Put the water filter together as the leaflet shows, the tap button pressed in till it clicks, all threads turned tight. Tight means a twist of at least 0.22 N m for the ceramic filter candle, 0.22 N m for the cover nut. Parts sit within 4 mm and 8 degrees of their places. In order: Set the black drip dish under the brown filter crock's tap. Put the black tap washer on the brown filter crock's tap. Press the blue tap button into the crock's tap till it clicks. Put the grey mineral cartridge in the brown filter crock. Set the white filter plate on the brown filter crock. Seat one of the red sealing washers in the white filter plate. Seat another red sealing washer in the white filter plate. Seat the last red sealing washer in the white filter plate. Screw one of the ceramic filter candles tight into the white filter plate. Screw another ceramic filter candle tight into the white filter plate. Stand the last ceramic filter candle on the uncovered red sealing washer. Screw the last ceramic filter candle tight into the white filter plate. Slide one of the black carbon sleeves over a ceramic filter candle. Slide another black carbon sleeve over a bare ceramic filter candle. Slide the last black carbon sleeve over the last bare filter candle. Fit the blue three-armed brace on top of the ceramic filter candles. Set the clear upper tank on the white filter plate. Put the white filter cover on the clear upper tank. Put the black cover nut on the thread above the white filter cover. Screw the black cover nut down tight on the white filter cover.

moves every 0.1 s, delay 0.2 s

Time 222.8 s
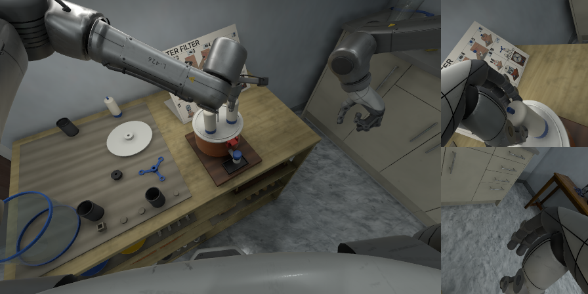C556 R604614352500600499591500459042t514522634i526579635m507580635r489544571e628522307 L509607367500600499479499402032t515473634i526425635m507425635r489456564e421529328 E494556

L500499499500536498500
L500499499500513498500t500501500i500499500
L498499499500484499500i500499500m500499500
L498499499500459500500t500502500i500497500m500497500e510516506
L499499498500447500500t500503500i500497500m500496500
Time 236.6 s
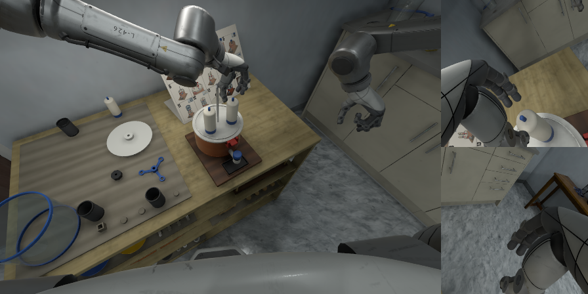C556 R604615352500600499591500459042t514522634i526579635m507580635r489544571e628522307 L509596367501600499426500433048t513481634i526417636m507417635r489456571e410516322 E494556

L463482510500498500500t500501500
L453496513500496500500e474496486
L447508515500496500500
L446513515500497501500
L446518515500496501500
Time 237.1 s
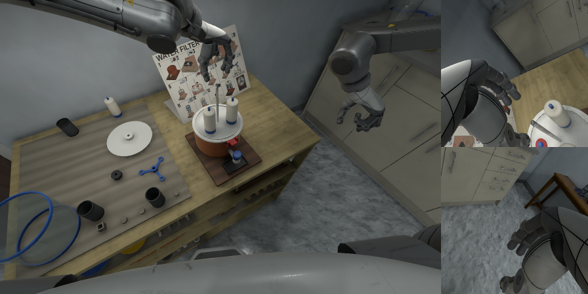C556 R604615352500600499591500459042t514522634i526579635m507580635r489544571e628522307 L494582372501600499429500430053t513484634i526415636m507414635r489456571e400506314 E494556

L447521515500496500500e476513490
L446522515500496500500e479512490
L447520515500496500500e481513491
L447521514500496501500e483514492
L446521515501497501500e485514493
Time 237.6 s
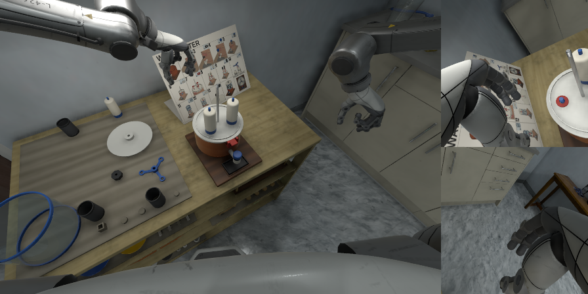C556 R604615352500600499591500459042t514522634i526579635m507580635r489544571e629523307 L465593381501600499434500425053t513484634i526415636m507414635r489456571e385512306 E494555

L446521515501497500500e487515494
L447521514500496500500e489516495
L448521514500496501500e491517497
L447520515501496501500e491520498
L446521515501496501500e492523499
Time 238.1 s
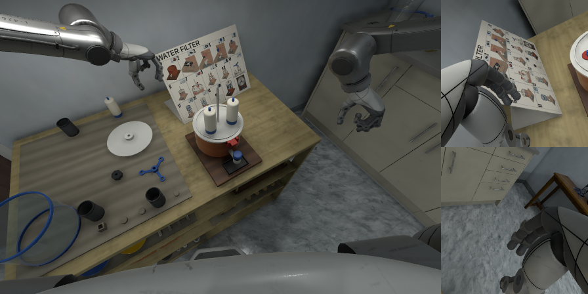C556 R604615352500600499591500459042t514522634i526579635m507580635r489544571e629523307 L436605390501600499439500421053t513484634i526415636m507414635r489456571e376520301 E494555

L447521515500496500500e494528501
L447521515500496500500e496529501
L447521515501496501500e499529503
L448520515501496501500e502532506
L450520514501497501500e505535511
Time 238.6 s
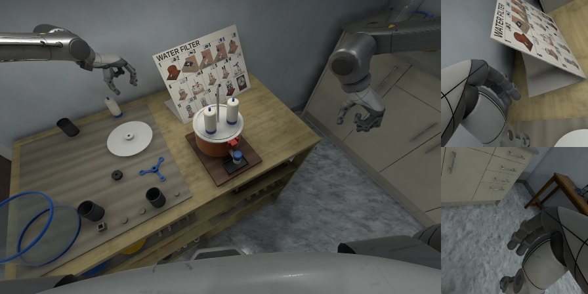C556 R604615352500600499591500459042t514522634i526579635m507580635r489544571e629523307 L406617399501600499445500417053t513484634i526415636m507414635r489456571e371533300 E494556

L456520512500497501500e511532512
L465519509500497501500e514529514
L478514506
L489508503501499501500
L496503500
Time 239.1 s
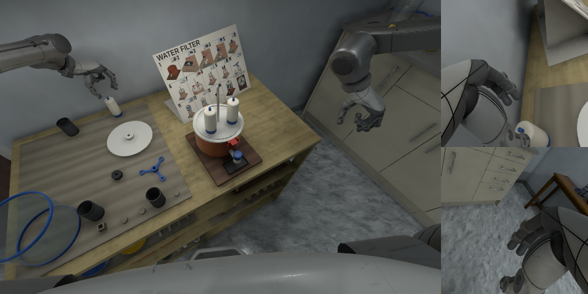C556 R604615352500600499591499459042t514522634i526579635m507580635r489544571e629522307 L381628406501600499450500414053t513484634i526415636m507414635r489456571e374549303 E494556

hold
hold
hold
hold
hold
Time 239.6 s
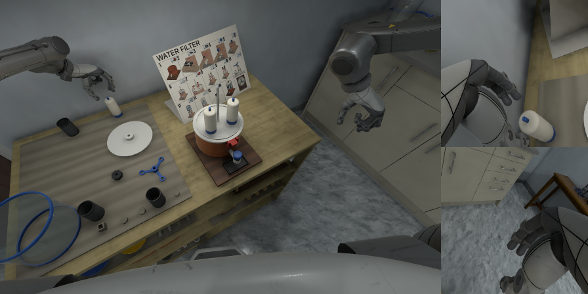C556 R604615352500600499591500459042t514522634i526579635m507580635r489544571e629523307 L378631407500600500450500413053t513484634i526415636m507414635r489456571e375552305 E494556

L502499498
hold
hold
L501498498
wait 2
L500502498
L500505498
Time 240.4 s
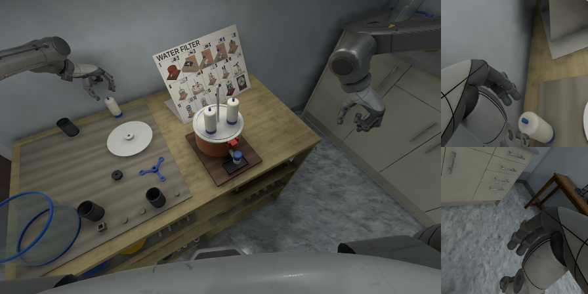C556 R604615352500600499591500459042t514522634i526579635m507580635r489544571e629523307 L379631407500600500450500413053t513484634i526415636m507414635r489456571e375551304 E494555

L500511498
L500515498
L500517498
L500516499t500498500i500502500m500502500
L500513498t501495500i500505500m500505500
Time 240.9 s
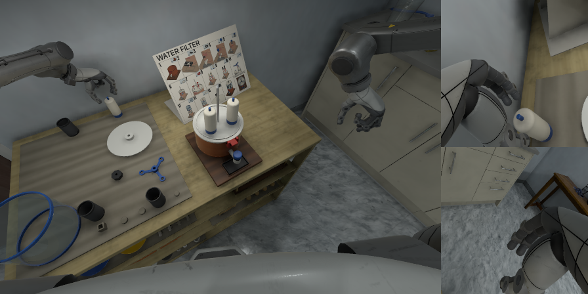C556 R604615352500600499591500459042t514522634i526579635m507580635r489544571e629523307 L378636407500600500450500413053t513484634i526415636m507414635r489456571e376555305 E494556

L500507498i500505500
Lt501495500i500506500m500505500
Lt501496500i500506500m500505500
Lt501496500i500506500m500505500
Lt501496500i500506500m500505500
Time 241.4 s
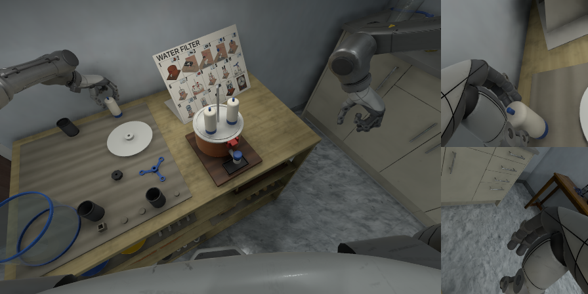C556 R604615352500600499591500459042t514522634i526579635m507580635r489544571e629523307 L378642407500600500450500413043t514479634i526420636m507419635r489456571e378560306 E494555

Lt501496500i500506500m500505500
Lt500501500i500501500m500505500
Lt500495499i499504499m500502499
Lt501484496i498509497m500506497r500500498
L501495498t503473493i498513496m500509496r500500497
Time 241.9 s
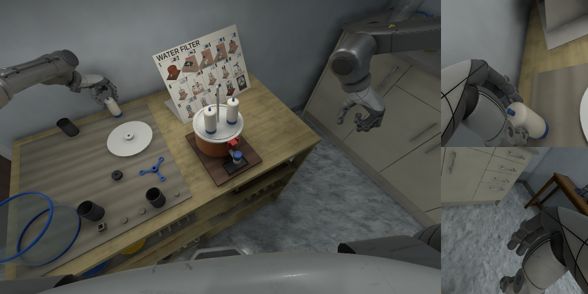C556 R604615352500600499591500459042t514522634i526579635m507580635r489544571e629523307 L378642407500600500450500413035t514477634i526426636m507426636r489456571e378560306 E494555

L501489498t502474493i498513496m500510496r500500497
L500481498t502474493i498514497r500500497e500489503
L501477498t502474492i498514496m500511496r500500497
L501478499t502473492i498515496r500500497
L501485499t502472491i498516495m500512496r500500497
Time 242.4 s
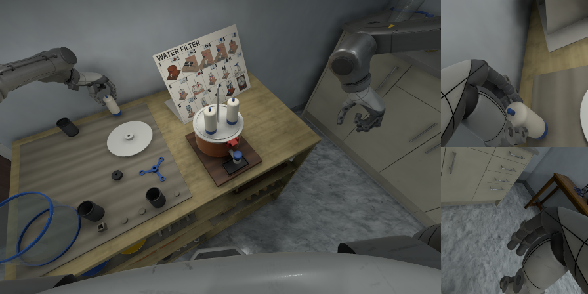C556 R604615352500600499591499459042t514522634i526579635m507580635r489544571e629522307 L378638407500600500450500413032t514475634i526427636m507427635r489456568e377556305 E494555

L500492498t502472491r500499497
Lt502472491m499512496r500499497
Lt502472492r500499497
Lt502472491r500499498
L502498498t502472491
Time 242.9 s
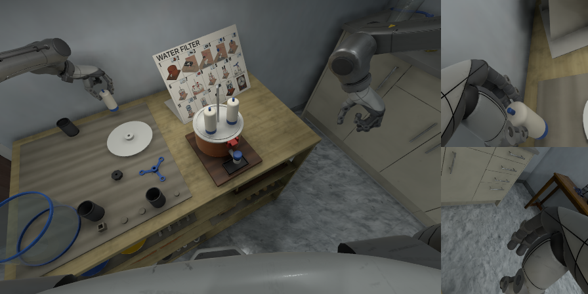C556 R604615352500600499591499459042t514522634i526579635m507580635r489544571e629523307 L378632407500600500450500413031t515474634i526427636m507427635r489455563e375552304 E494555

L507496497500499500500t502472491r500499499
L514493495500498500500t502472491
L527489492500496500500t502472491
Re498502503 L539485489500494500500t502472491e498466498
L549482486500492500500t502472491
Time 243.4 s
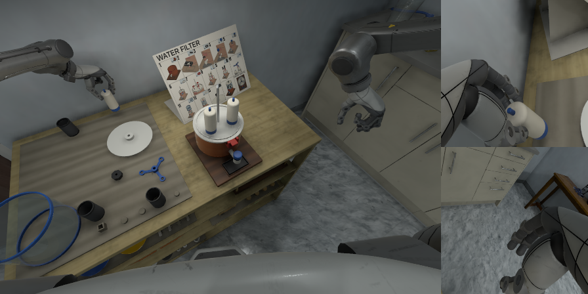C556 R604615352500600499591499459042t514522634i526579635m507580635r489544571e629522307 L381631406500600500452500413031t515474634i526427636m506427635r489454560e374550303 E494555

L553481484500492500500t502472491
L552482483500492499500t502472491e509468503
L551483483500492499500t502472491e500490498
L551484483500492499500t502472491
L554482484500491499500t502472491
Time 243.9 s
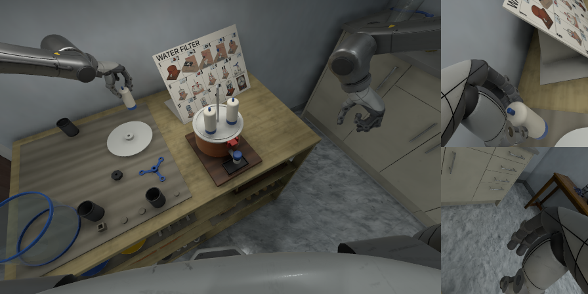C556 R604615352500600499591500459042t514522634i526579635m507580635r489544571e628523307 L406622400500600500464500407031t515474634i526427636m506427635r489454560e375528303 E494555

L556481484500491499500t502472491
L558480484500491499500t502472492e515499514
L558480484499491499500t502472492e522493518
L557480484499491499500t501472491e526492520
L556481484500491499500t501472491e529493521
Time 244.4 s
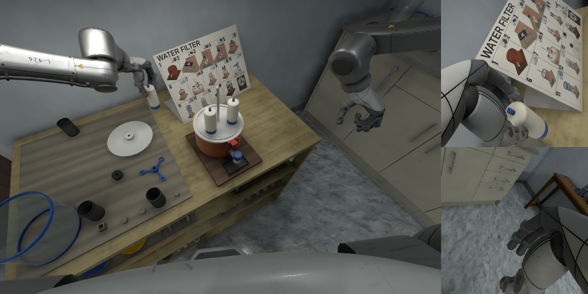C556 R604615352500600499591499459042t514522634i526579635m507580635r489544571e629523307 L437613392500600500480500402031t515474634i526427636m506427635r489454560e376529304 E494556

L556481483500492500500t501472491
L556483483499492500500t501472491
L557485484499491500500t501472491e544493524
L553491485500492500500t501472491e545495522
L546497486500493500500t501472491e542500519
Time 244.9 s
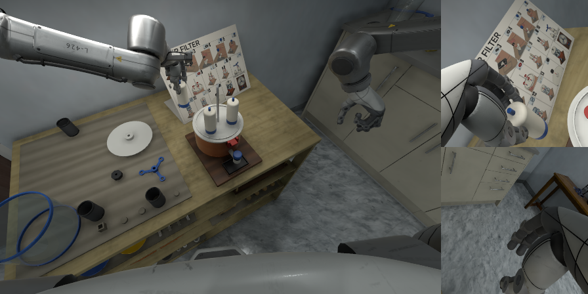C556 R604615352500600499591500459042t514522634i526579635m507580635r489544571e629523307 L468603384501600499497499400031t515474634i526427636m506427635r489454560e392524315 E494556

L533501489500495500500t501472491e533503514
L520503493500497500500t501472491
L509502496t501472491
Lt501472491
Lt501472491
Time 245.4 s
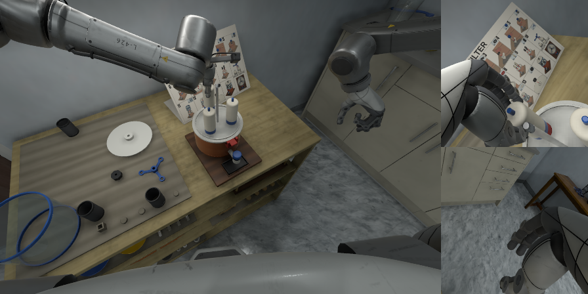C556 R604615352500600499591500459042t514522634i526579635m507580635r489544571e628523307 L490602378501600499509499400031t515474634i526427636m506427635r489454560e410523324 E494555

Lt501472491
L499499498t501472491
Lt501472491
L499499499t501472491
L498500500500499500500t501472491
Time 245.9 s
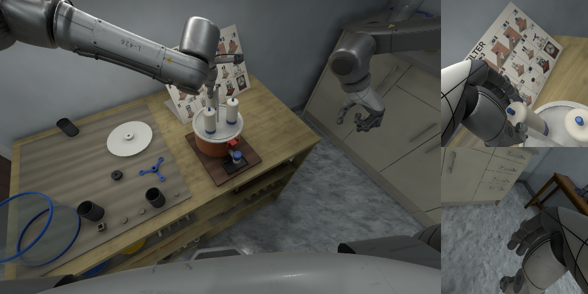C556 R604615352500600499591500459042t514522634i526579635m507580635r489544571e628523307 L491602377501600499509499400031t515474634i526427636m506427635r489454560e411523324 E494555

L498502500t501472491
L498502500t501472491
L498502500500500499500t501472491
L499502500t500472491
L499502499t500472491
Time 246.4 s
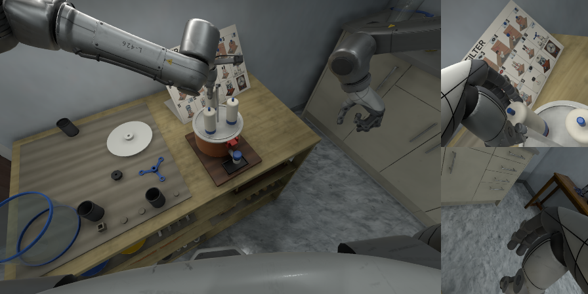C556 R604615352500600499591500459042t514522634i526579635m507580635r489544571e628523307 L490604378501600499510499401031t515474634i526427636m506427635r489454560e411524324 E494555

L499504498t500472491
L499506498t500472491
L499505499t500472491
L499503499t500472491
Lt500472491
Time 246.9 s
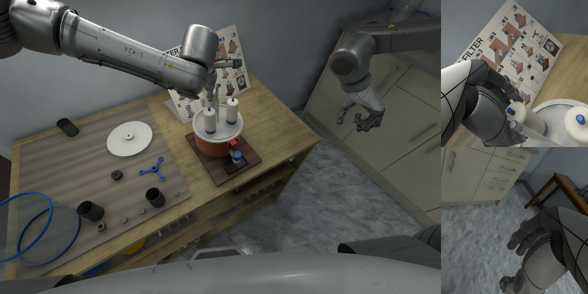C556 R604615352500600499591500459042t514522634i526579635m507580635r489544571e628523307 L490606378502600499510499401031t515474634i526427636m506427635r489454560e411526324 E494556

Lt500472491m500511496
Lt500472491
Lt500472491
L499500499500505500500t500474492
L499500499500525500500t499476493i498514496m500509497e483500494
L499500499500545500500t499478494i498513496m500508497
L499501498500553499500t499479495i498512497m500507498e477493489
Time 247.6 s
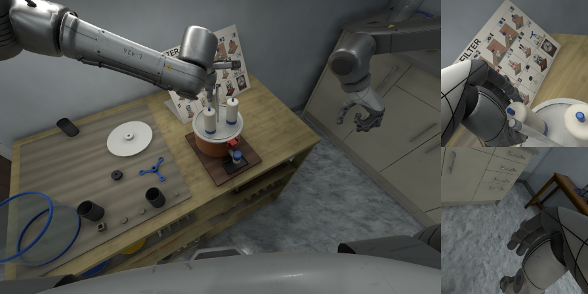C556 R604615352500600499591500459042t514522634i526579635m507580635r489544571e628523307 L490607379502600499502499400031t514474634i526427636m506427635r489454560e410527325 E494556

L499501498500552499500t499480495
L499501498500542499500t498482495i498512497e507473496
L499501498500530499500t498482495
L499500499500525499500t498483496i499511497m500507498e518480501
L499500500500524500500t498483496e505507504
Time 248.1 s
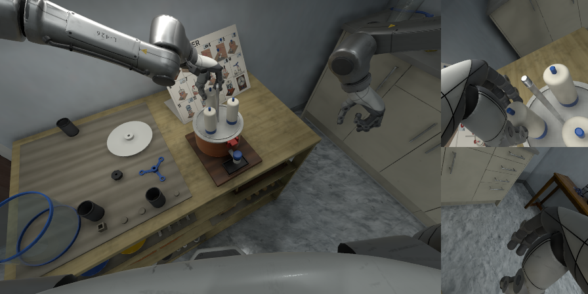C556 R604615352500600499591500459042t514522634i526579635m507580635r489544571e629523307 L491607378500600498425499434032t514474634i526426636m506426635r489454560e403519320 E494555

L499501499500528500500t498483496e488545508
L499500499500534500500t498482496m500505499e484568509
L498501499499538500500t498485497i498508498
L498501499499544500500t499494499i499504499m500502499
L500501498499549500500t500501500i500501500m500501500
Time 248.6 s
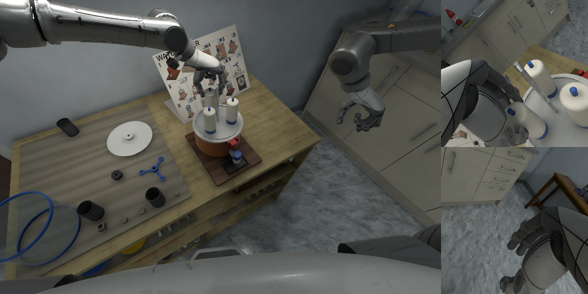C556 R604615352500600499591500459042t514522634i526579635m507580635r489544571e629523307 L491607379499600499402499482032t514475634i527427635m506427635r489454560e402529322 E494555

L500501498499536499500i500501500m500500499
L499501498499516500500t500501500i500499500
L498499498500487501500t500501500m500498500e493493498
L497499499500461501500t500502500i500498500m500497501
L497498498500454500500t499504500i500494500m500494501r500501502e470473487
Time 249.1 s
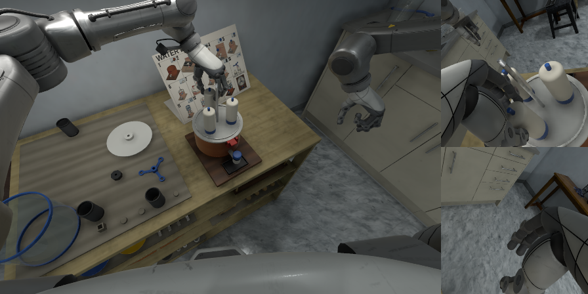C556 R604615352500600499591500459042t514522634i526579635m507580635r489544571e628523306 L491607378499600498407499536036t514478634i526426636m506426634r489454560e413544326 E494556

L498498498501458499500t500503500i499493499m500495500r500501506
L500498499501461499500t500501500m500496500r500503507e496456492
L500499499501465499500t500499500i499498500r500502507
L499499498501469500500r500501505e503476496
L499499496500471499500i500501500e490511498
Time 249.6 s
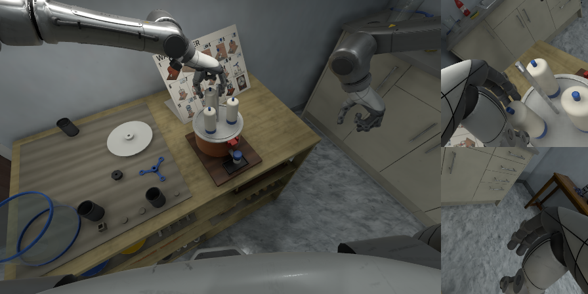C556 R604615352500600499591500459042t514522634i526579635m507580635r489544571e629523307 L491607379499600497408498460046t513481634i526418635m506420635r489456567e402527321 E494556

L499500496500468499500i500501500r500500502e482539500
L498500498501458500500e492542504
L498499500502449500500t500498500i500502500m500502500
L501498499502445500500t501495500i500505500m500505500
L502498499501451500500e531509514
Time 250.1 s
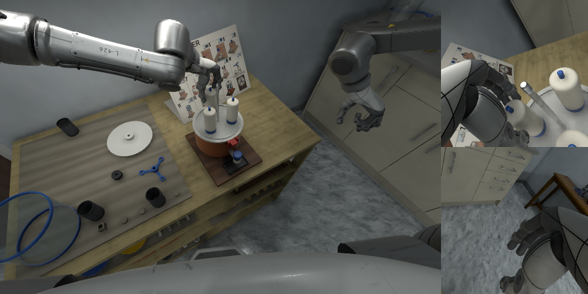C556 R604615352500600499591499459042t514522634i526579635m507580635r489544571e629523307 L490607378501600497454498411045t514480634i525419635m506419635r489457571e399532320 E494555

L501498499501471501500t501496500i500504500m500505500
L499498499501496501500t501496500i500504500m500505500
L498499499500525501500t500501500i500504500m501500500
L497500499500546500500t500498499i500499500m500501499e475496489
L498500498500554500500t501491498i500502499m500504498r500500499
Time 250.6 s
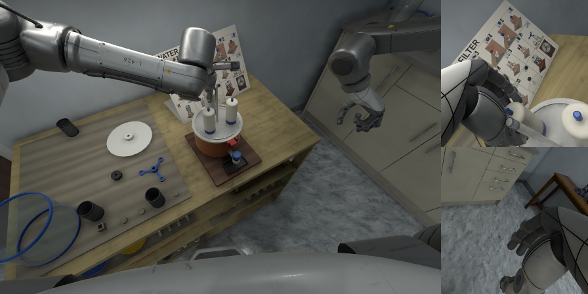C556 R604615352500600499591500459042t514522634i526579635m507580635r489544571e628523307 L490607378502600499501499400035t514476634i525425635m506424636r489457571e406537324 E494555

L499499498500552499500t501484497i499506499m500508498r500500497e488482492
L500498499500544498500t501484497i499510498m500509498e503471497
L500498499500536499500t501485497r500500497
L500498500500532499500t501484497r500500497e510492503
L500498500500533499500t501484496i499509498r500500497e501527505
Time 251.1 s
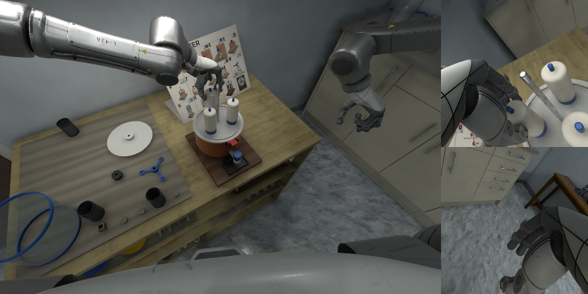C556 R604615352500600499591500459042t514522634i526579635m507580635r489544571e629523307 L491608378500600497422498437032t515474634i526424635m507425635r489457568e399528320 E494555

L500498499500536500500t501484496r500500497e501552508
L499498499500538500500t501486497i499507499m500505498
L499499499499544500500t500495499i500503499m500502499r500500501
L500498498499548500500t500501500i500501500m500501500
L501498497499535499500i500500499m500500499
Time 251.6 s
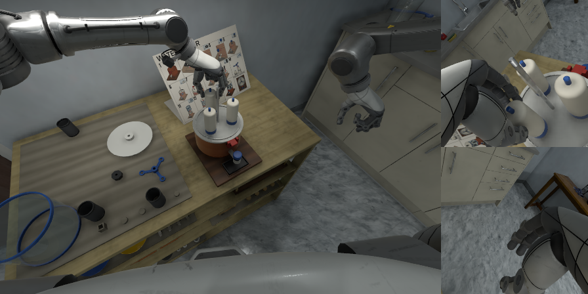C556 R604615352500600499591499459042t514522634i526579635m507580635r489544571e629523307 L491608379498600499400498500033t515474634i526424636m507425635r489457564e402540322 E494555

L500499497499513500500t500501500i500499500m500499500
L498499498500484501500
L497499499500459501500t500501500i500497501m500497501e469483489
L497499498500453500500t499504500i500495500m500494500r500500502
L498498498500457500500t499503500r500500503e482463490
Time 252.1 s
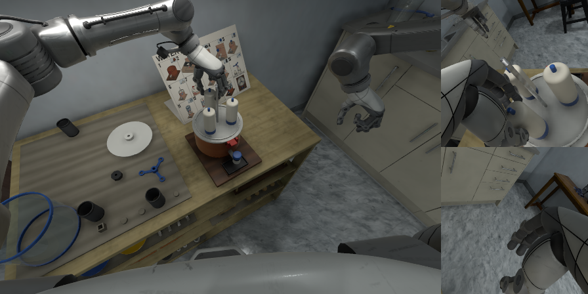C556 R604616351500600499591500459042t514522634i526579635m507580635r489544571e628523306 L491608378498600499402499520037t514477634i526423635m507424635r489457566e409546325 E494556

L499499498500461500500r500500504
L499498499501463499500r500500503e495474494
L500499497501465499500t500499500r500500502e491502496
L499500496501465499500e487533498
L498500498501458500500r500500501e492544501
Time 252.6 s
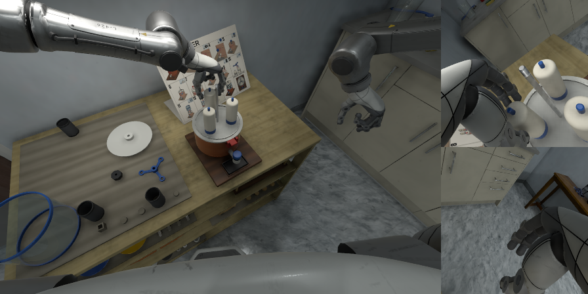C556 R604615352500600499591500459042t514522634i526579635m507580635r489544571e628523307 L490607379499600497416498447045t513480634i526419635m507419635r489457570e399528320 E494556

L498499500501450500500t500498500i499501500m500501500
L500498499502446500500t501495500i499505500m500505500
L501498499502447500500t501495500
L501498499502464500500t501495500i500505500m500505500
L500499499501484501500t501496500i500505500m500505500
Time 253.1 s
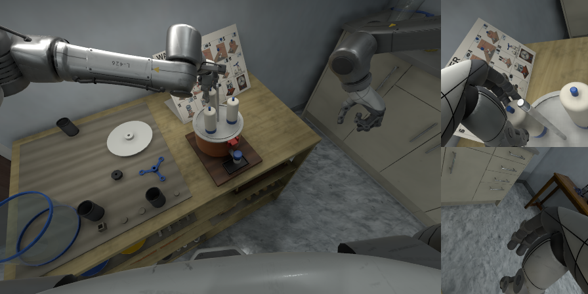C556 R604614352500600499591500459042t514522634i526579635m507580635r489544571e629522307 L490607378502600498486498401039t514477634i525421635m507422635r489457571e400543322 E494555

Lt500501500i500505500m501500500
Lt500494499i500502500m500503499r500500499
Lt501487497i499504499m500505498r500500497
Lt501486497m499506498
Lt501488497r500500497
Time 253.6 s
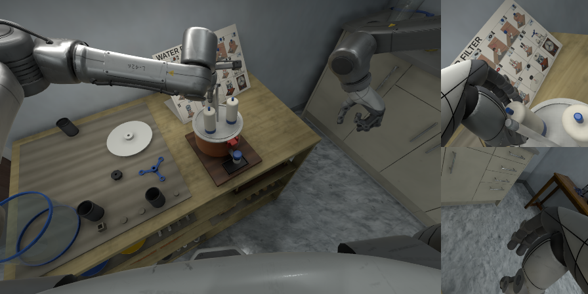C556 R604615352500600499591500459042t514522634i526579635m507580635r489544571e628522307 L491607378502600499510499400034t514475634i526425636m507424635r489457571e407545325 E494555

L498498499500499500500t501487497i499506498m500507498r500500497
L498498499500510500500t501487497r500500497e493496499
L499499500500532500500t501487497r500500497
L499499499500548500500t501486497i500507499m500507498r500499497
Re499502502 L498499499500554499500t501484497m500507498r500499497e476487488
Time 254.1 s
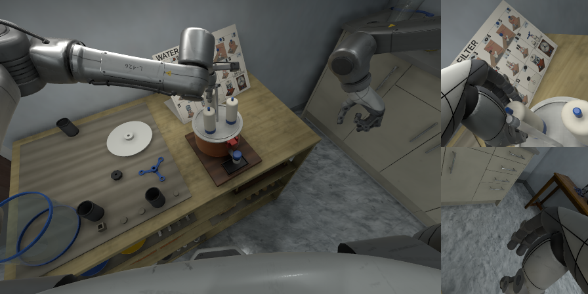C556 R604615352500600499591500459042t514522634i526579635m507580635r489544571e628523307 L490608378501600499497499400033t515474634i525425635m507424635r489457566e405545324 E494555

L499499499500552499500t501483496i499508499m500508498r500499497
L499499499500545499500t501482495i499509498m500509497e500473498
L499499500500540498500t501482495r500499498
L499499501500537499500t501482496
L500499500500538499500t502482496r500498499e510526507
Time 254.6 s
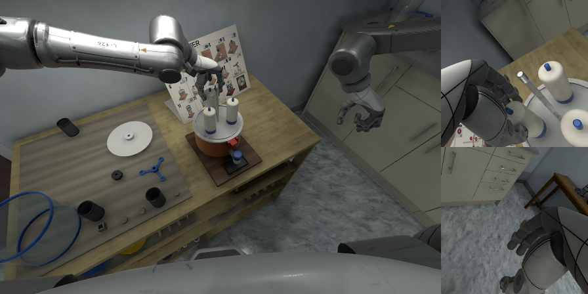C556 R604615352500600499591500459042t514522634i526579635m507580635r489544571e629523307 L491608378499600498419498441032t515474634i526426635m507425635r489455562e397536320 E494555

L500499500500539499500t501484496i498507498m499507498e514543510
L499499500499544499500t501492498i499503499m500503499r499500500
L500499500499550500500t500499500i500499500m500499500r500501500
L501499499499539500500t500501500
L501499499499518500500t500501500m500499500
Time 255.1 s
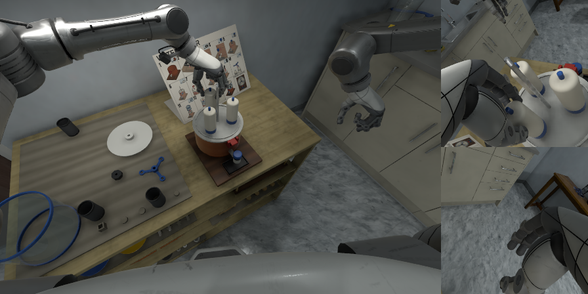C556 R604615352500600499591500459042t514522634i526579635m507580635r489544571e629523307 L491608379499600499401499515033t515474634i526425635m507424635r489454560e404545324 E494556

L500498498500489500500t500501500i500499500e495496499
L498498498500463500500t500501500i500498500m500498500
L497498498501453500500t500503500i500495500m500496500r500501502e466479488
L498499498501456500500m500496500r500501506e475468488
L500498498501459499500r500502507
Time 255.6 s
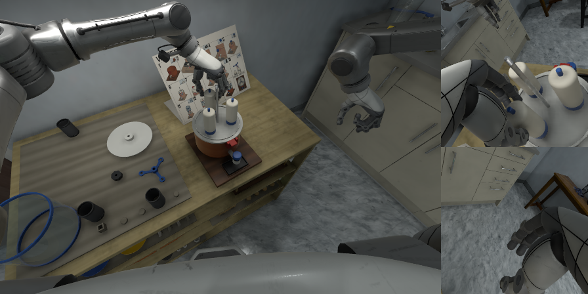C556 R604616351500600499591500459042t514522634i526579635m507580635r489544571e628523307 L490608379498600498400498505038t514477634i526423635m507422635r489454560e406547324 E494555

L500499498500460499500r500501506e488486493
L500500496500461499500r500501505e487520495
L499500497501460499500e490542498
L498499499502453499500
L499499499501447500500t501497500i499502500m500502500r500500501
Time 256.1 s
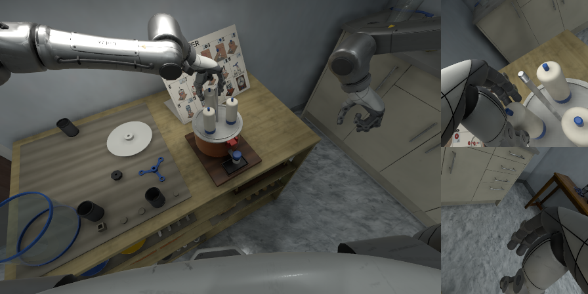C556 R604615352500600499591500459042t514522634i526579635m507580635r489544571e628523307 L490608378499600497425497434045t514480634i526420635m507419635r489457570e396539320 E494555

L501498498501445500500t501494500i499505500m500505500
L501499498502452500500
L501499499502471501500t501495500i500505500m500505500
L499499499501496501500t500499500i500505500m500505500e507498503
L498499499500525501500t500496499i500501500m499502499
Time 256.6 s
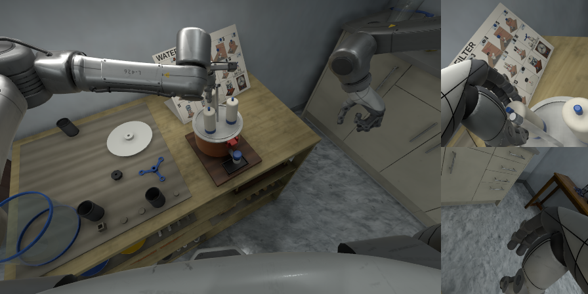C556 R604615352500600499591500459042t514522634i526579635m507580635r489544571e628523307 L490607378503600499505499400036t514475634i525424635m507423635r489457571e403552323 E494556

L498499498500545501500t501489497i500503499m499504498r500499498
L498499498500553500500t502482495i499506498m499506497r500500497e475487489
L499499499500553499500t501483496i499508498m500507498r500500497
Re497501503 L499499500500548499500t501484497m500508498r500500497e495475497
L499499500500543499500t501484496r500500497
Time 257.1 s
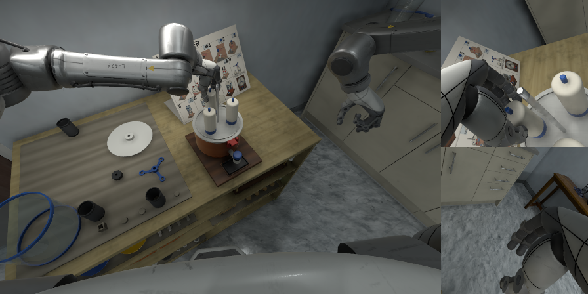C556 R604615352500600499591499459042t514522634i526579635m507580635r489544571e629523307 L491608378500600498445498416033t515473634i525424635m506424635r489456569e397548320 E494555

L499499500499540499500t501484496r500500497
L500498501499541499500t501484496r500499497e515517509
L500499500500543499500t500487497i499506498m500506498r500500498e522535511
L500499500500547499500t500495499i500502499m500502499r500500501
L501499499499549499500t500499500i500499500m500499500
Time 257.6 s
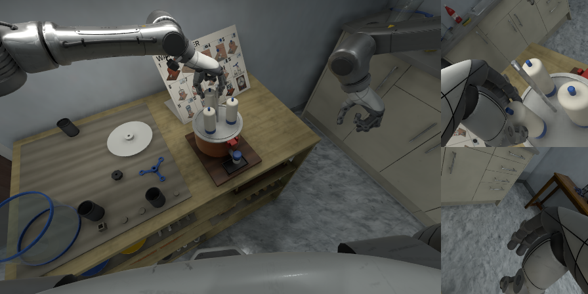C556 R604615352500600500591500459042t514522634i526579635m507580635r489544571e628523307 L490608379498600498402498482032t515474634i526425635m506425635r489456564e398543321 E494556

L501498499499535499500t500501500
Li500499500m500499500
L500499498500484501500t500500499i500499500
L498499498500459501500t500501500i500497500m500497500e467492489
L497498498500452500500t500502500i500497500m500497500
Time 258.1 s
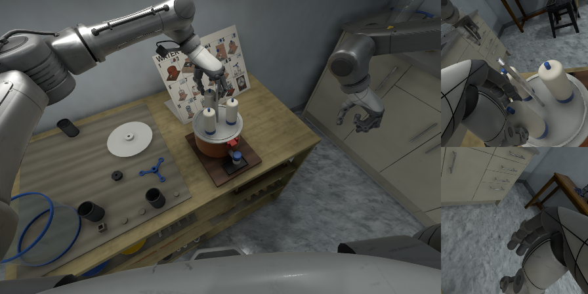C556 R604616352500600499591500459042t514522634i526579635m507580635r489544571e628523307 L491608378499600499406499535037t514477634i526424635m507423635r489456565e412552326 E494556

L498498498501454499500i500497500
L500499497501456499500t500502500m500498500r500500503
Re498503503 L501500497500457499500r500500504e486511493
L501499497501456499500t500501500i500499500r500500504e493535495
L499500498501452499500r500500503
